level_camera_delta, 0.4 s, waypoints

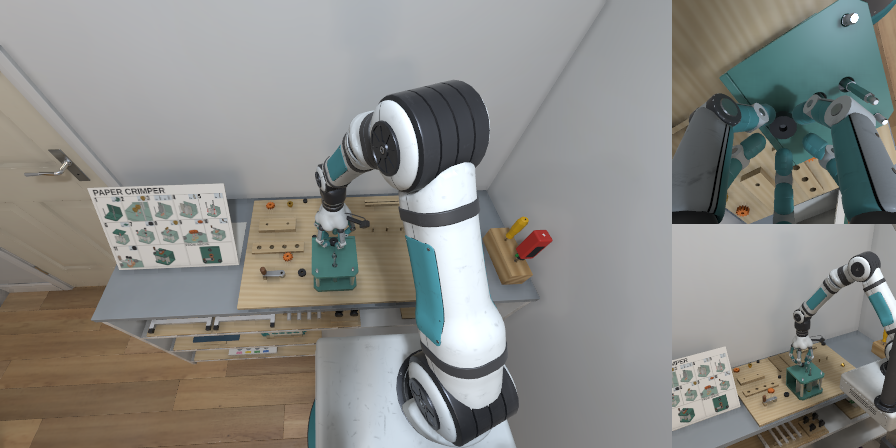R -6 742 490, 1 100 -7, -99 0 -16, 37, tips 0 -26 146, 25 -8 146, 16 22 146, -15 21 146, -25 -8 146. Base. Camera 905, 0 81 59, 100 0 0

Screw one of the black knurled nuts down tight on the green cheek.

R500508500500404507501t500500500i499500500m499500500r500500500l500501500 B500499500
